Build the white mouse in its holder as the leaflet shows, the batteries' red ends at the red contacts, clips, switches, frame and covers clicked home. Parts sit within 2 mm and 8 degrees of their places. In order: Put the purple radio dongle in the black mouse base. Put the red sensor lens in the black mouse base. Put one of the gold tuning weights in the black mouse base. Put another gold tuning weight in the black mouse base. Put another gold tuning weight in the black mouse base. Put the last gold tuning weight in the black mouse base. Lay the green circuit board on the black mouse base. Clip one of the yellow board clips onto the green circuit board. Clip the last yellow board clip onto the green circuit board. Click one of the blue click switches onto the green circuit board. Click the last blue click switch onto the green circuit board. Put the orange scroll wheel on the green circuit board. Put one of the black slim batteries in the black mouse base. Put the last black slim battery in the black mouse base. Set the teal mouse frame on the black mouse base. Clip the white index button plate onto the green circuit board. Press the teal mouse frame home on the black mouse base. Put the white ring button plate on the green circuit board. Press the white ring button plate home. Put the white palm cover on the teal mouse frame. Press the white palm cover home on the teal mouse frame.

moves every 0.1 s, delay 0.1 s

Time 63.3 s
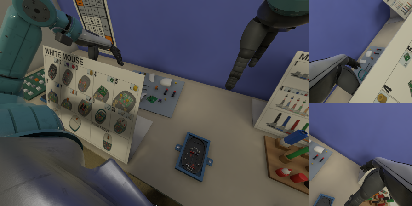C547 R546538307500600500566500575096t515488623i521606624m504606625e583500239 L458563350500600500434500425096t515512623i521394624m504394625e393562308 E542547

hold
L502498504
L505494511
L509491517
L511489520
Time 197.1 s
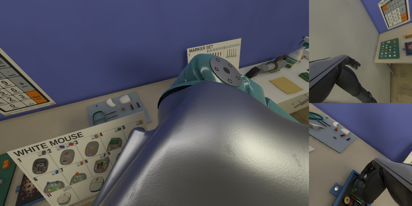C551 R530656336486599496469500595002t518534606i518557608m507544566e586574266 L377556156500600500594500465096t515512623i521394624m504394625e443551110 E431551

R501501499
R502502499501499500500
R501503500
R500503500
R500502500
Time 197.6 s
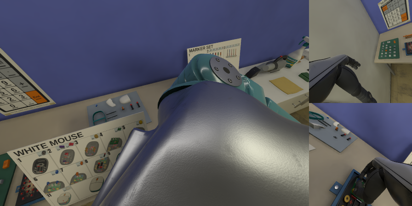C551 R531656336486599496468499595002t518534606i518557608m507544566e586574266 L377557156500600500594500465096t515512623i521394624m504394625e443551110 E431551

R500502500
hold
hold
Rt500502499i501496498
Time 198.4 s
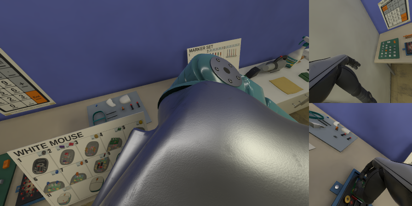C551 R531657336486599496468499595002t518534606i519557608m507544566e586575266 L377557156500600500594500465096t515512623i521394624m504394625e443551110 E431551

R500507499497500499500m500501498
R500509499496499499500t500505497i501494497
R500511499496499499500t500506498i501493497m500500498
R501511499496500498500t500506498i501491496
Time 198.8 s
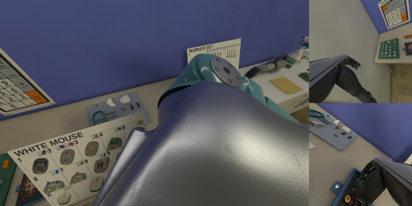C551 R531658336487599493467503595002t518534605i519558608m507545564e587575269 L377557157500600500594500465096t515512623i521394624m504394625e443551111 E431551

Rt501507498
R501510499498500499500i502490495
R500507499
R500503500
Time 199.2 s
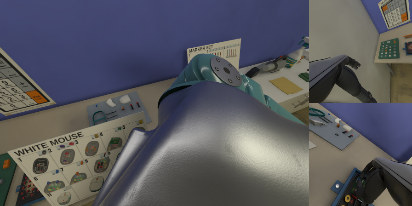C551 R531658337488599490467506594002t518534605i518558608m507545563e588575272 L377557157500600500594500465096t515512623i521394624m504394625e443551111 E431551

R500501500
R499499500
R499499500
hold
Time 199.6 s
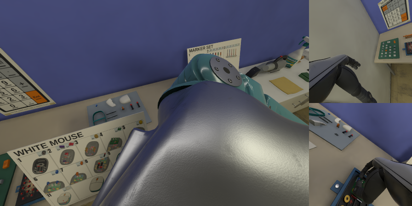C551 R531658336488599489467507594002t518534606i520557608m507545563e588574272 L377557156500600500594500465096t515512623i521394624m504394625e443551110 E431551

Rt500508496
R500500500
Rt500506497i500493496
Rt500502499i500497499
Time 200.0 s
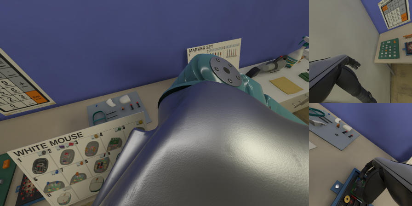C551 R531657336489599489467507594002t518534606i520557608m507545563e588574271 L377556156500600500594500465096t515512623i521394624m504394625e443551110 E431551

Rt500499500i500501500
Rt500498500
Rt500497501i500503500
Rt500497500i500503500
